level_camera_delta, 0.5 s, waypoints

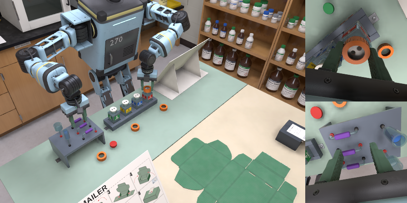R -325 838 827, 0 100 0, -72 -1 -69, 50. L -16 925 1194, 0 100 0, 100 0 -10, 46. Base. Camera 1044, 1 65 76, 100 -2 0

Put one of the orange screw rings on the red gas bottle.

R500500500 L500502500500632500490 B500500500
